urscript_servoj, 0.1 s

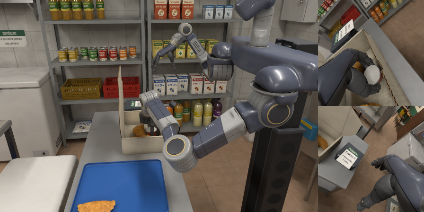R joints 100 74 -37 106 88 -107 -3, 308 -469 1148, 0 0 -100, 100 0 0, 96, tips 15 -12 123, 21 106 124, 4 106 125, -13 107 122, -28 104 102. L joints -2 63 -71 78 71 -65 -20, 407 -178 927, 0 0 -100, 0 100 0, 42, tips 16 -17 124, 24 -74 125, 6 -74 125, -10 -43 56, -22 -42 51. Torso joints 587. Base. Camera 480 814 1496, -10 -91 -41, -99 11 0
servoj([1.7481, 1.2994, -0.6479, 1.8474, 1.5382, -1.8744, -0.0481]) # right
rq_move(0) # right
set_thumb([0.015, -0.012, 0.123]) # right
set_index([0.021, 0.106, 0.124]) # right
set_middle([0.004, 0.106, 0.125]) # right
set_ring([-0.013, 0.107, 0.122]) # right
set_little([-0.028, 0.104, 0.102]) # right
servoj([-0.0276, 1.1060, -1.2406, 1.3609, 1.2424, -1.1425, -0.3408]) # left
rq_move(144) # left
set_thumb([0.016, -0.017, 0.124]) # left
set_index([0.024, -0.074, 0.125]) # left
set_middle([0.006, -0.074, 0.125]) # left
set_ring([-0.010, -0.043, 0.056]) # left
set_little([-0.022, -0.042, 0.051]) # left
set_torso([0.587])
set_base([0.000, 0.000, 0.0000])

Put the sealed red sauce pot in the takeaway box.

rq_move(138) # left
set_thumb([0.016, -0.016, 0.124]) # left
set_index([0.024, -0.075, 0.125]) # left
set_middle([0.006, -0.076, 0.125]) # left
set_little([-0.021, -0.041, 0.052]) # left
set_base([0.000, 0.000, 0.0002])
